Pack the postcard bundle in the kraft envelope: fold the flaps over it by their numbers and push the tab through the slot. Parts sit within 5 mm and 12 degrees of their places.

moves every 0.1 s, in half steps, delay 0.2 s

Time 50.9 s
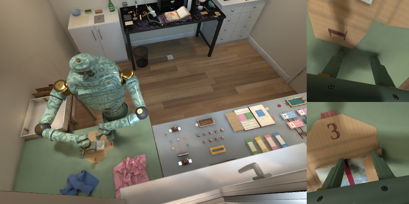C557 R369799330490599495402490483055e305736350 L412802358511599505470498595056e472729375

L490506501
L476504500
R500510503501500502503 L474496501
R498510501501500502503 L487490500
R498510501 L503490500
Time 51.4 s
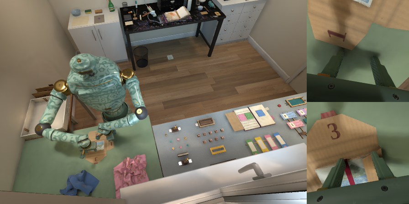C557 R370799330490599495402489483055e305736350 L409802358512599506468498595057e469729374

L511496501
L508508501
L501514502
L492510499
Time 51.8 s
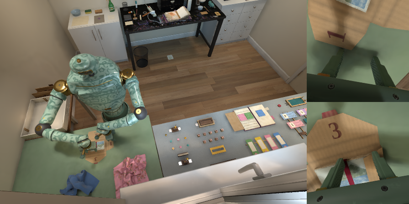C557 R370799330490599495402490483057e305736350 L410801358512599507469497595056e471729374

L485504497
L485496497
L490486498501500502500
L490476498
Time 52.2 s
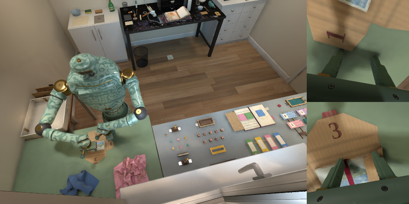C557 R370799330490599495402490483057e305736350 L409802358512599506469498595056e469729374

L485472497500498503500
L479472497500494506500
L475474495501492507500
L469478495499492508500
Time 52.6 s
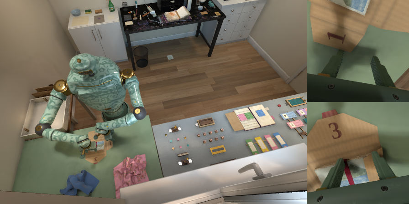C557 R370799330490599495402489483057e305736350 L407797358512599507466497594057e468725373

L469484495498492510500
L475504495499492508500
L482524497501490507500
L489536499501488504500
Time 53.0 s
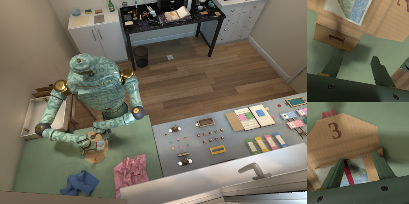C557 R370799330490599495402490483057e305736350 L401793357505600506461496592056e466724372

L492538499500488503500
L492528499500486500500
L490516498500486500500
L492506497498486501500
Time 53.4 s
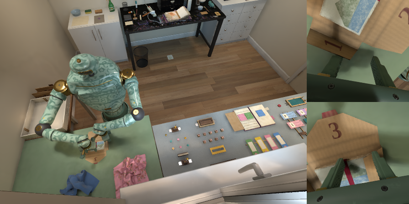C557 R370799330490599495402490483057e305736350 L399801357502600507453494588056e465730373

L493498498498486504500
L490492498497488505500
L490486498495490507500
L487484498492490509500
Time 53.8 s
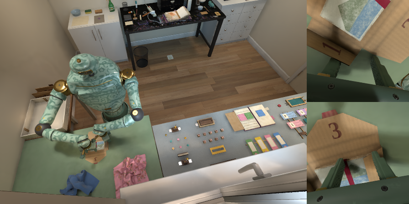C557 R370799330490599495402490483057e305736350 L397801356500600506444494582056e465730373

L485486497492490512500
L482488497492492512500
L482494497492492512500
L485498497492492512500
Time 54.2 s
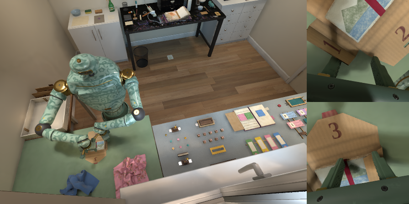C557 R370799330490599495402490483057e305736350 L394798356492600501438495578057e467729373

L489498496491494511500
L492492488489494512500
L496484480489494512500e520512512
L490482479488490513500
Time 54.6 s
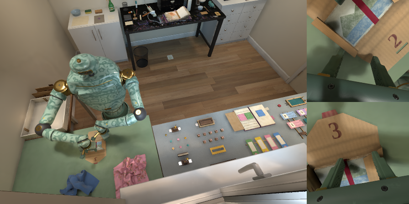C557 R370799330490599495402490483057e305736350 L391798355484599493434495575056e470731375

L480484483488488513500
L474490485489486512500
R498508501500500500500 L473496484491486511500
R498504501505500496500 L478504487492488509500
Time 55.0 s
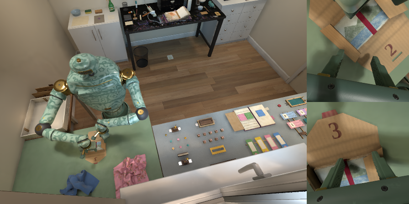C557 R370799330490599495402490483057e305736350 L388794351476596483429495570056e471733376

R501498502509498489500 L485510492492490506500
R504490502514498483500 L493512498495494504500
R508484501516500481505 L497512500
R520488502514500488500
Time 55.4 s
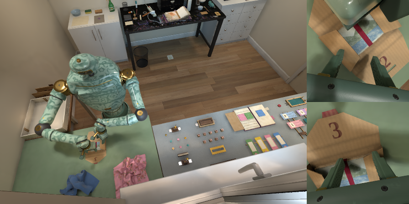C557 R370799330496600500402496481057e302737351 L384795348473593475424495564056e470736376

R528496502510500497527 L501506502500500500500
R531500505505500503500
R525502505502500506524
R517510504502500506500
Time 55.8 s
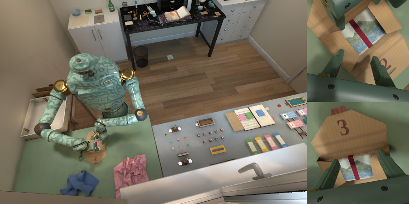C557 R374797331502600509402504482086e306737350 L384796348472593474423495564056e470737376

R506516500505500506500
R500512500
hold
hold
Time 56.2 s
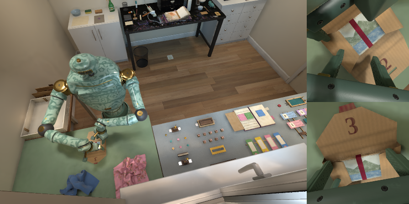C557 R377799331498599512402500482110e310737349 L384796348472593474423495564056e470737376

L501492510503498500500
L498484520506494498505
L496480538510484494500
L492484552516476491519
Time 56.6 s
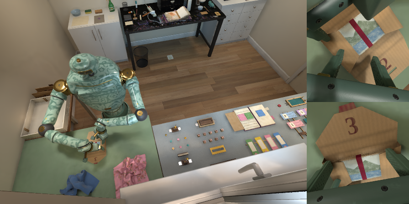C557 R377799331498599512402501482110e310737349 L384795350473593475423495563056e470736376

L491492560519472489500
L491498563521472487532
L491502563521472487500
L489506562519472489525
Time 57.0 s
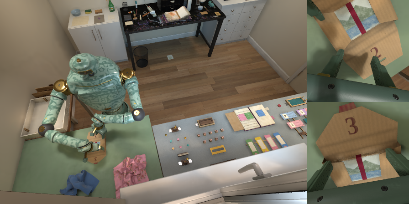C557 R377799331498599512402501482110e310737349 L382792361483597481412494548062e462729372

L490512559519472489500
L490520553519472489508
L494526536521472490500
L498530523521472490500
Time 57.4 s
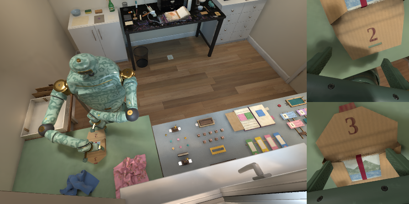C557 R377799331498599512402501482110e310737349 L380794374494600492404496527110e453726370

L502530512521472490500
L501524507519472489500
L501516504513478491500
L501510502509486495500
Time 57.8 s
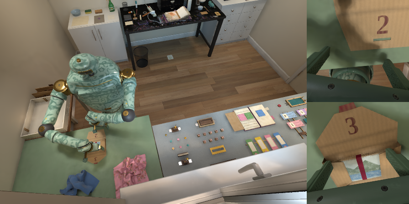C557 R377799331498599512402501482110e310737349 L380801378501600507400501506110e448728370

L502506499506492498500
hold
L502506496
hold
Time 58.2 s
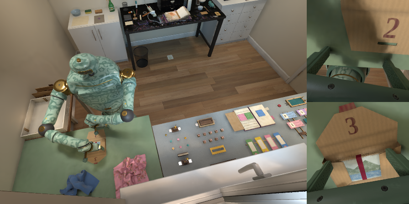C557 R377799331498599512402501482110e310737349 L380802379503599514400504497110e448729370

L502502496
L503484492493498495500
L509466479486496496500
L521462451479496497500
L534470416473494496500e528470499
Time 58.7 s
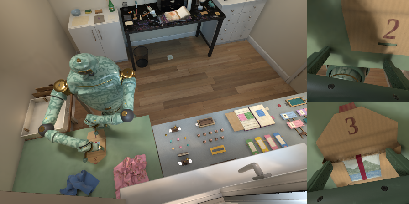C557 R377799331498599512402501482110e310737349 L380800378504599511400505496110e448725370

L539482401471492496500
L539492404471492496500
L534498416471492496500
L528504428468492496500
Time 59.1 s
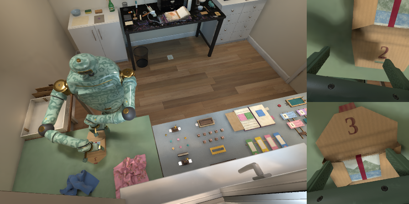C557 R377799331498599512402501482110e310737349 L387794360506599492401505490110e454720370

L520516449468492496500
L511522470471492496500
L505522488482496497500
L500516497492498499500
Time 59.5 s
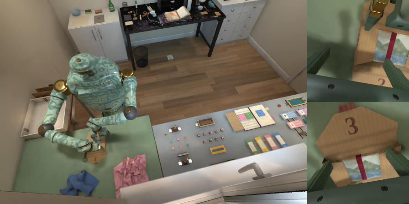C557 R377799331498599512402501482110e310737349 L393796347510595470402505482110e454720370

L497510500
L496508498
L493508498
L493508498
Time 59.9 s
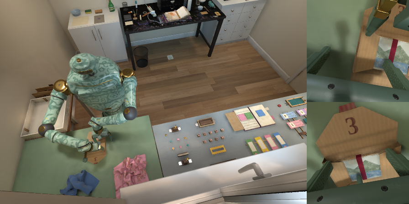C557 R377799331498599512402501482110e310737349 L393798346511593464402503480109e454721370

hold
hold
L493492516506502498500
L487480537512504498500
